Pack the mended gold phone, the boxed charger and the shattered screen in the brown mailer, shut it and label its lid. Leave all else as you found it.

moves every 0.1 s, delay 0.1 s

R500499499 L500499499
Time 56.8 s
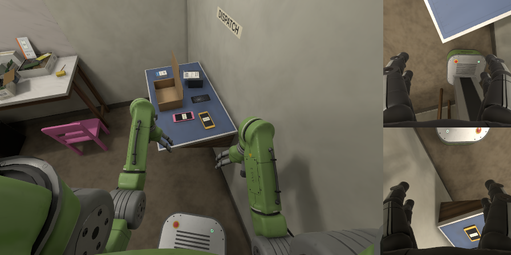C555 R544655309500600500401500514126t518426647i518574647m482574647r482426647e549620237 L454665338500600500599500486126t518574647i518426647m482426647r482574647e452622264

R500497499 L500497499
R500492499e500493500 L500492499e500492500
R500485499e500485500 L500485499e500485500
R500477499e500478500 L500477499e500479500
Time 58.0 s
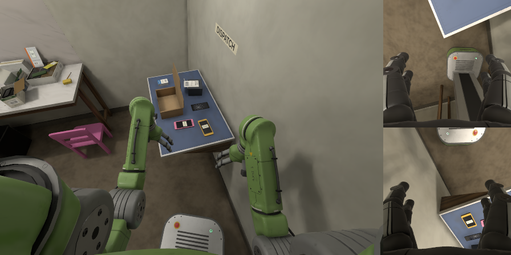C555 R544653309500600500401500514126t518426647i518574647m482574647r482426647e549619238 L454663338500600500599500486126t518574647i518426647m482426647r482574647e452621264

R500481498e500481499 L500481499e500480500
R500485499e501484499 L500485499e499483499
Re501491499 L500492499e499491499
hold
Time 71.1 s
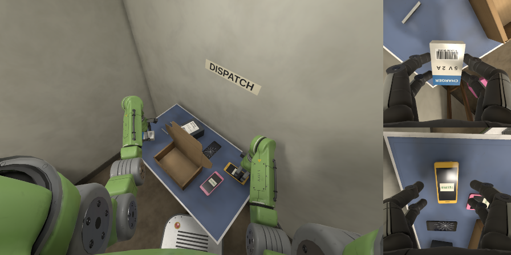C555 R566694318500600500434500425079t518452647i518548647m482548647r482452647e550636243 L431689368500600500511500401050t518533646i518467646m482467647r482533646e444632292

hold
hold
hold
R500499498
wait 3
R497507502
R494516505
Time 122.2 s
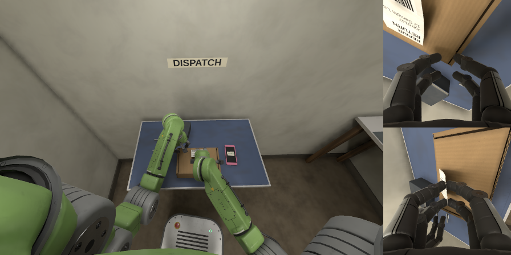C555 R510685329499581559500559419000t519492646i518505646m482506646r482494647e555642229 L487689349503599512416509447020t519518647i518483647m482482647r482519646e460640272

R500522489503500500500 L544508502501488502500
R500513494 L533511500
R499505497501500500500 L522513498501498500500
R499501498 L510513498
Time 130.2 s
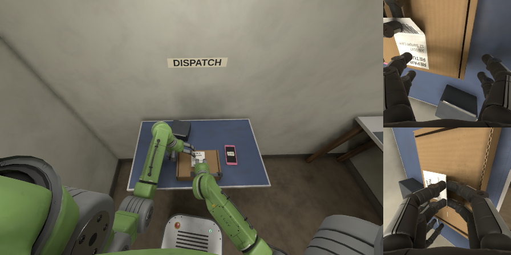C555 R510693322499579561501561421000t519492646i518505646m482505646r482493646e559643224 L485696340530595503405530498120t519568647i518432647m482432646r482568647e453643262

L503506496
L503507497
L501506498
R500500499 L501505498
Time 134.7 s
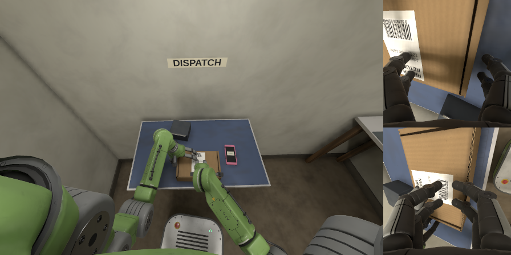C555 R509692318499589546501546411015t519485646i518516646m482516646r482484646e556642228 L487704339534594504406534500122t519568647i518430646m482430646r482568647e453645261

R500501502 Lm500514504
hold
Li500517505m500515504
hold
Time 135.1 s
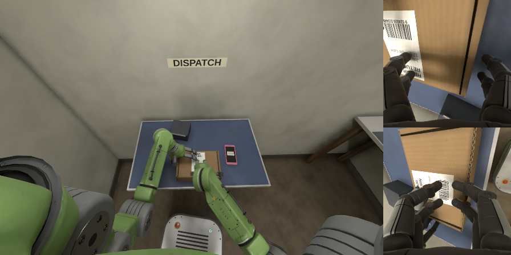C555 R510693318499589546501546411015t519485646i518516646m482516646r482484646e556642228 L488704339534594504406534500122t519568647i518430646m482430646r482568647e453645261

hold
R508494499499500500500 Li500517504m500515504
R519487497497500500500 L497506498i500518504
R532480495496500500500 L497497498
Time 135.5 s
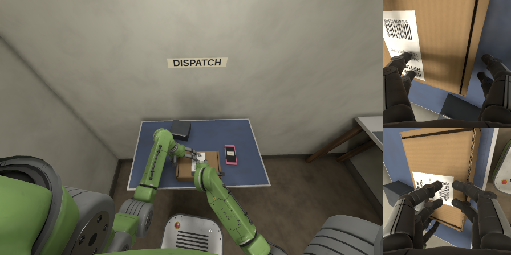C555 R513690317499590544501544410015t519485646i518516646m482516646r482484646e556641226 L488703339534594504406534500121t519568647i518431646m482431647r482568647e453645261

R541478495496501500500 L498489496m500515503
R549479497496501500500 L499488486
R554483499495501499500 L501493475i500506501m500505501
R556486499496500499500 L501499471i500491498m500491498
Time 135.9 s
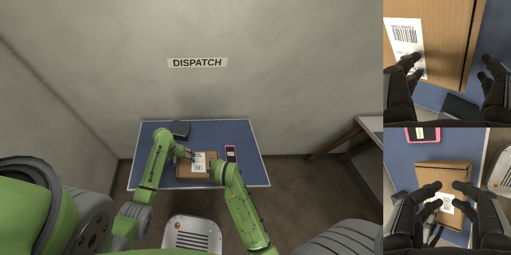C555 R532682315499592538500538408015t519485646i518516646m482516646r482484646e554638218 L487700333531595503405531499104t519568647i518447650m482445650r482568647e452644255

R554488499496500499500 L501506473i500486497m500488497
R543491500 L500512483500501500500i500487497m500489497
R528495501498501499500 L500515493i500492498m500493498
R514498501 L500512499
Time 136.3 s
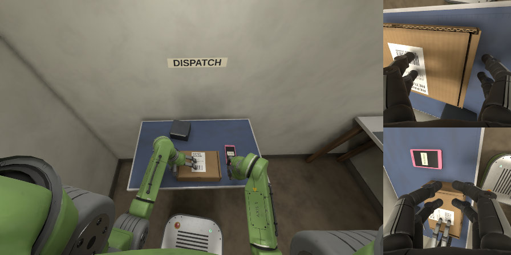C555 R550678316499594535500535406015t519485646i518516646m482516646r482484646e548636219 L488703327531595503405531500119t519568647i518433647m482433647r482568647e451645250

hold
L501500499
L501491499m500501501
L500478501
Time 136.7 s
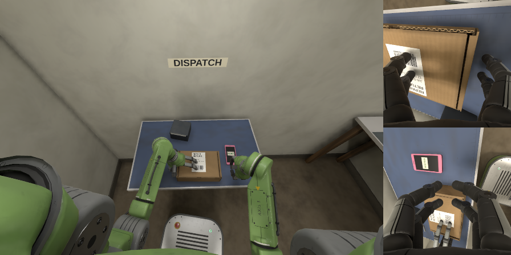C555 R551678316500594534500534406015t519485646i518516646m482516646r482484646e548636219 L488702326532595503405532500121t519568647i518431647m482431646r482568647e451645249

L497468503
L488463510
L479465517500500502500
L470470524500500507500
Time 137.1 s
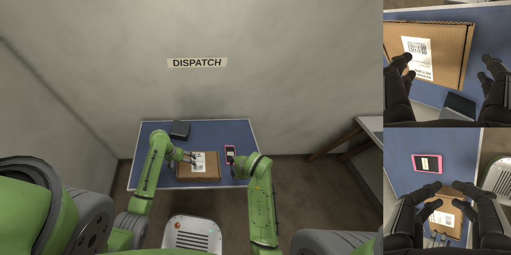C555 R551678316500594534500534406015t519485646i518516646m482516646r482484646e548636219 L483689330530595503405530500120t519568647i518432647m482432647r482568647e451642253

L466476527500500511500
L467481527500500512500
L473485522499500510500
L484491512500500507500
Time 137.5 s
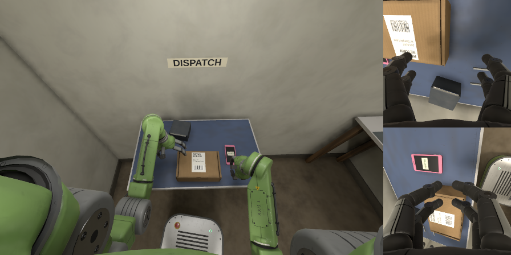C555 R551678316500594534500534406015t519485646i518516646m482516646r482484646e548636219 L470681340516599503401516500120t519568647i518432647m482432647r482568647e452638264

L494496504
hold
hold
hold
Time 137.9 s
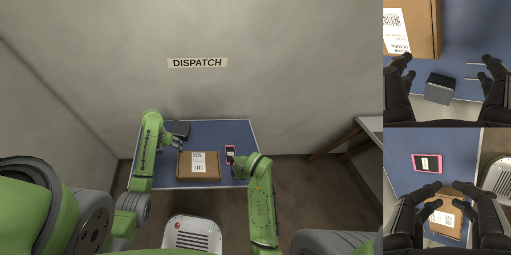C555 R551678316500594534500534406015t519485646i518516646m482516646r482484646e548636219 L468680342513599503401513500120t519568647i518432647m482432647r482568647e453638266

hold
hold
L500501499
hold
R500499498 L500500499
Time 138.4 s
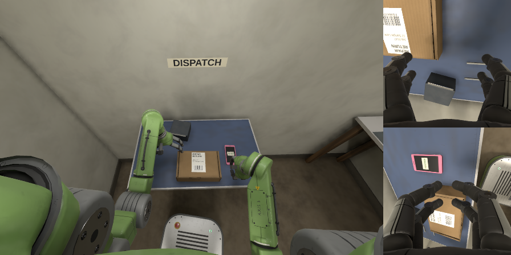C555 R551678316500594534500534406015t519485646i518516646m482516646r482484646e548636219 L468680341513599503401513500120t519568647i518432647m482432647r482568647e453638265

hold
hold
hold
hold
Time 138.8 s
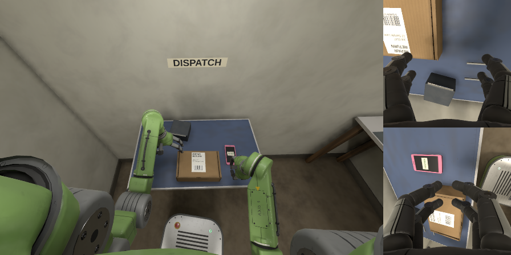C555 R551678316500594534500534406015t519485646i518516646m482516646r482484646e548636219 L468680342513599503401513500120t519568647i518432647m482432647r482568647e453638266

hold
hold
R500500499
hold
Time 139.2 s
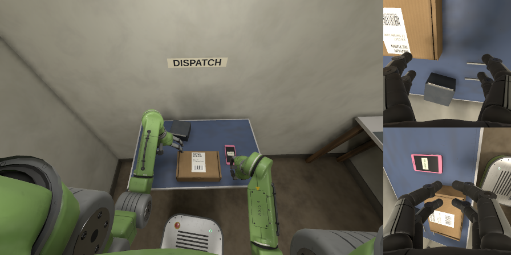C555 R551678316500594534500534406015t519485646i518516646m482516646r482484646e548636219 L468680342513599503401513500120t519568647i518432647m482432647r482568647e453638266

hold
hold
hold
hold
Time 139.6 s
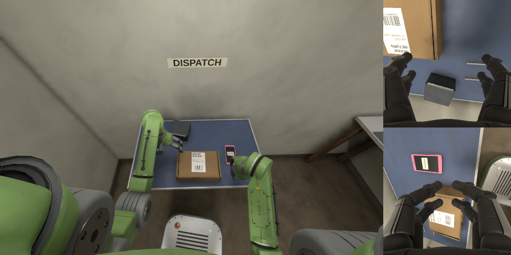C555 R551678316500594534500534406015t519485646i518516646m482516646r482484646e548636219 L468680342513599503401513500120t519568647i518432647m482432647r482568647e453638266

done
